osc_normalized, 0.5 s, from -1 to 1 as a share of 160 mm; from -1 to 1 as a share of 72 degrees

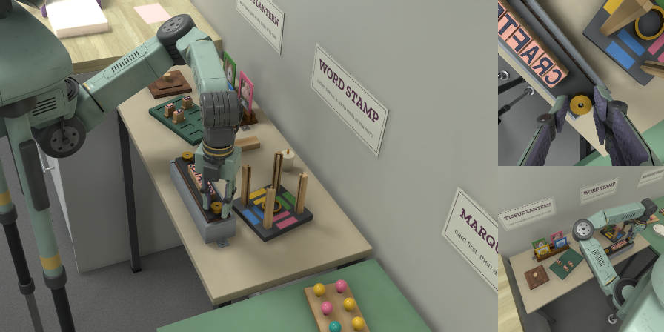R 399 -393 90, 0 0 -100, 55 -84 0, 32. Base. Camera -216 -1160 990, 53 57 -63, 76 -64 5

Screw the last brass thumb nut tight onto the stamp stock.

[0.000, 0.000, 0.000, -0.001, 0.000, 0.003, 0.74, 0.000, 0.000, 0.000]
